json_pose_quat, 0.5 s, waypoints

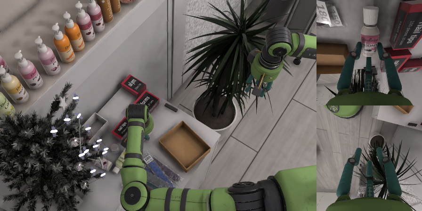R 445 59 956, 0 4 -100, 2 100 4, 43. L 467 438 696, 16 -8 -98, 37 93 -2, 40. Camera -92 440 1891, 49 -5 -87, -15 -99 -3
{"right": {"position": [0.445, 0.059, 0.956], "rotation": [0.002, -0.010, -1.000, -0.018], "gripper": 0.043}, "left": {"position": [0.467, 0.438, 0.696], "rotation": [0.085, 0.187, 0.978, -0.026], "gripper": 0.040}}

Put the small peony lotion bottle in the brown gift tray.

{"right": {"position": [0.441, 0.073, 0.951], "rotation": [0.009, -0.029, -0.998, -0.050]}, "left": {"position": [0.463, 0.439, 0.721], "rotation": [0.083, 0.233, 0.969, 0.008], "gripper": 0.029}}
